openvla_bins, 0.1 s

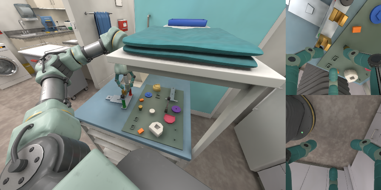R 483 425 150, 0 77 64, 81 38 -45, 70, tips 0 -43 147, 38 22 147, -37 21 147. L -89 -46 553, 9 82 56, 69 -46 56, 43, tips 0 29 147, 26 -14 147, -25 -15 147. Base. Head 34 40. Camera 479, 0 -76 -65

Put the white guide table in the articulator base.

128 128 128 128 128 128 126 128 128 128 128 128 128 128 128 128 142 141 134 132 135 122 77 128 128 128 128 128 128 128 128 128 128 128 128 128 128
